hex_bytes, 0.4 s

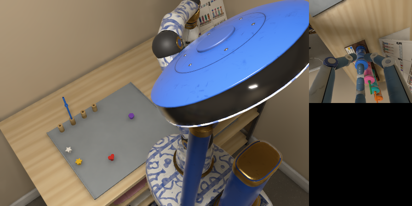R 136 966 1057, 2 100 2, 21 -2 98, 20, tips 0 -18 147, 15 9 146, -15 9 147. Base. Camera 2084, -1 79 62, 100 2 0

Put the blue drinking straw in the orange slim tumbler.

C0954A82080D814800DC1800800800800800800800800800800800800
